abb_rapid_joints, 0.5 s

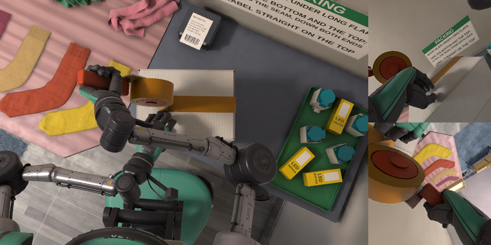R joints 63 16 -58 115 31 -86 -87, 492 68 436, 98 7 -16, -17 59 -79, 0, tips 37 73 95, 18 33 91, 6 30 76, -9 26 74, -18 29 84. L joints 45 28 -84 129 -14 -82 76, 366 -74 254, 44 -19 -88, -84 27 -48, 12, tips 16 -34 124, 21 -60 126, 4 -60 125, -13 -61 122, -27 -63 110. Torso joints 395. Base. Camera 269 -131 1199, 12 2 -99, 8 -100 -1
T_ROB_R: MoveAbsJ [62.5,16.2,-58.2,115.2,31.1,-85.6,-87.0], vmax, fine, tool0;
T_ROB_R: g_MoveTo 0.0;
T_ROB_R: Set_thumb [37.2,73.3,95.1];
T_ROB_R: Set_index [18.2,32.7,91.1];
T_ROB_R: Set_middle [5.6,30.5,75.9];
T_ROB_R: Set_ring [-8.5,26.0,73.8];
T_ROB_R: Set_little [-18.4,29.0,84.4];
T_ROB_L: MoveAbsJ [45.3,27.7,-84.3,129.3,-14.4,-81.5,75.7], vmax, fine, tool0;
T_ROB_L: g_MoveTo 11.6;
T_ROB_L: Set_thumb [15.5,-33.6,124.1];
T_ROB_L: Set_index [21.0,-60.2,125.6];
T_ROB_L: Set_middle [4.0,-60.2,125.0];
T_ROB_L: Set_ring [-12.7,-61.3,121.7];
T_ROB_L: Set_little [-27.3,-63.0,109.5];
Set_torso [395.3];
Set_base [0.0,0.0,0.0];

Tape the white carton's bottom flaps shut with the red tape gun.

T_ROB_R: MoveAbsJ [66.0,6.0,-64.4,105.5,27.1,-87.1,-85.6], vmax, fine, tool0;
T_ROB_R: Set_thumb [33.6,87.6,79.1];
T_ROB_R: Set_index [17.6,31.5,89.7];
T_ROB_R: Set_middle [5.5,31.3,74.2];
T_ROB_R: Set_ring [-8.8,26.2,71.1];
T_ROB_R: Set_little [-15.5,26.8,81.2];
T_ROB_L: MoveAbsJ [45.0,27.8,-84.9,128.0,-14.4,-80.6,75.9], vmax, fine, tool0;
T_ROB_L: g_MoveTo 32.8;
T_ROB_L: Set_thumb [13.6,-12.6,126.7];
T_ROB_L: Set_index [21.2,-60.4,125.4];
T_ROB_L: Set_middle [4.0,-60.4,125.1];
T_ROB_L: Set_ring [-12.7,-61.2,121.7];
T_ROB_L: Set_little [-27.4,-62.8,109.5];
Set_base [0.1,0.0,0.0];
